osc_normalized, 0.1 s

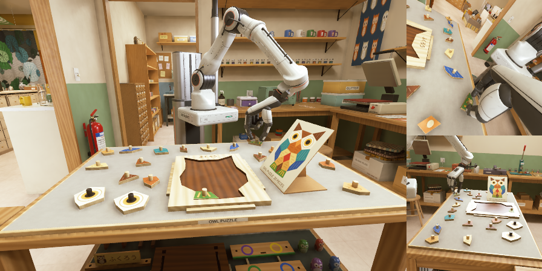R 484 50 870, -1 0 -100, -87 -50 1, 13, tips 21 42 177, 22 90 178, 9 61 105, -14 57 94, -30 55 84. Base. Camera 1107 -564 1119, -85 45 -27, 48 88 -1

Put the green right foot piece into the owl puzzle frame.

[0.001, -0.003, -0.007, 0.000, 0.000, 0.000, 0.90, 0.000, 0.006, 0.000, 0.000, -0.008, 0.000, 0.000, 0.000, 0.000, 0.000, 0.000, 0.000, 0.000, 0.000, 0.000, 0.000, 0.000, 0.000]
